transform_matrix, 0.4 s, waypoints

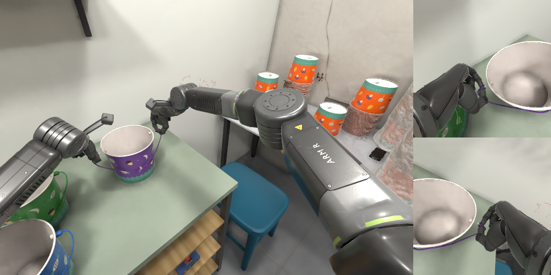R 719 -114 126, 3 23 -97, 96 26 9, 0, tips 19 36 106, 19 56 108, 6 45 63, -10 43 56, -22 42 51. L 655 98 126, 15 -17 -97, -95 -30 -9, 0, tips 18 -36 105, 19 -56 107, 6 -45 63, -10 -43 56, -22 -42 51. Base. Camera 92 -35 566, 72 -33 -61, -40 -92 1
right matrix: -0.277 0.960 0.031 0.719 0.938 0.264 0.225 -0.114 0.208 0.091 -0.974 0.126; gripper: 0.000; thumb: 0.019 0.036 0.106; index: 0.019 0.056 0.108; middle: 0.006 0.045 0.063; ring: -0.010 0.043 0.056; little: -0.022 0.042 0.051
left matrix: 0.276 -0.950 0.146 0.655 -0.939 -0.299 -0.170 0.098 0.205 -0.090 -0.975 0.126; gripper: 0.000; thumb: 0.018 -0.036 0.105; index: 0.019 -0.056 0.107; middle: 0.006 -0.045 0.063; ring: -0.010 -0.043 0.056; little: -0.022 -0.042 0.051
base: 0.000 0.000 0.000

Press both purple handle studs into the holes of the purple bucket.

right matrix: -0.277 0.960 0.031 0.717 0.938 0.263 0.225 -0.111 0.208 0.091 -0.974 0.127; gripper: 0.001; thumb: 0.021 0.051 0.098; index: 0.022 0.040 0.097; ring: -0.010 0.042 0.056; little: -0.021 0.042 0.051
left matrix: 0.290 -0.946 0.144 0.656 -0.933 -0.313 -0.176 0.096 0.211 -0.083 -0.974 0.125; gripper: 0.001; thumb: 0.020 -0.050 0.098; index: 0.022 -0.040 0.097; middle: 0.006 -0.044 0.063
